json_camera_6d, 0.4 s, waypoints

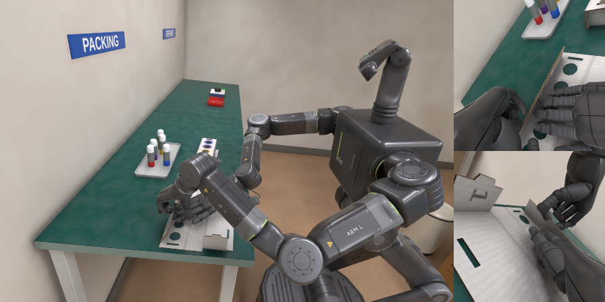R -79 245 811, -34 87 35, -87 -15 -48, 29, tips 56 104 74, 27 144 97, 5 152 104, -18 142 101, -39 121 88. L -149 196 735, 1 92 40, 84 21 -50, 25, tips 16 -18 106, 17 -72 107, 6 -44 74, -10 -40 66, -22 -40 60. Base. Camera 1366, 10 -88 -46
{"right": {"position": [-0.079, 0.245, 0.811], "rotation": [0.365, 0.469, -0.804, -0.866, -0.145, -0.478], "gripper": 0.029, "thumb": [0.056, 0.104, 0.074], "index": [0.027, 0.144, 0.097], "middle": [0.005, 0.152, 0.104], "ring": [-0.018, 0.142, 0.101], "little": [-0.039, 0.121, 0.088]}, "left": {"position": [-0.149, 0.196, 0.735], "rotation": [0.536, -0.345, 0.770, 0.844, 0.205, -0.496], "gripper": 0.025, "thumb": [0.016, -0.018, 0.106], "index": [0.017, -0.072, 0.107], "middle": [0.006, -0.044, 0.074], "ring": [-0.010, -0.040, 0.066], "little": [-0.022, -0.040, 0.060]}, "base": [0.000, 0.000, 0.000]}

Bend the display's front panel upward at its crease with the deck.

{"right": {"position": [-0.076, 0.251, 0.816], "rotation": [0.364, 0.464, -0.808, -0.880, -0.112, -0.461], "gripper": 0.014, "thumb": [0.056, 0.104, 0.074], "index": [0.027, 0.143, 0.098], "middle": [0.006, 0.139, 0.115], "ring": [-0.019, 0.141, 0.102], "little": [-0.039, 0.123, 0.085]}, "left": {"position": [-0.184, 0.191, 0.733], "rotation": [0.537, -0.345, 0.769, 0.843, 0.199, -0.500], "gripper": 0.026, "thumb": [0.016, -0.018, 0.106], "index": [0.017, -0.074, 0.108], "middle": [0.006, -0.044, 0.074], "ring": [-0.010, -0.040, 0.066], "little": [-0.021, -0.040, 0.059]}, "base": [0.000, 0.000, 0.000]}
